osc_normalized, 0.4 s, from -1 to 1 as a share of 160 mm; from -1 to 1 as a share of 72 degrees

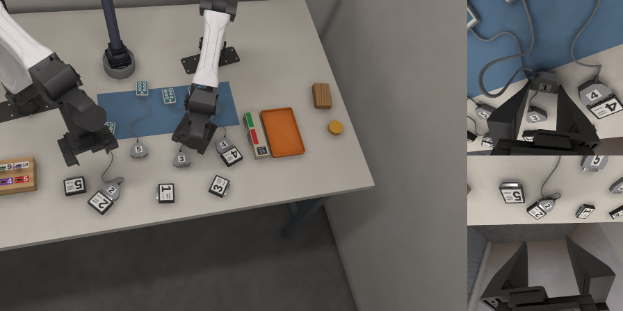R 368 -169 965, 49 6 -87, -9 100 1, 71. L 320 148 824, -4 -7 -100, 71 70 -7, 52. Camera 887 -165 1984, -35 30 -89, 39 91 15

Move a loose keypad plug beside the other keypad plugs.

[0.000, 0.000, 0.000, 0.000, 0.000, 0.000, -0.90, 0.006, -0.003, 0.041, 0.004, 0.001, 0.007, -0.12]
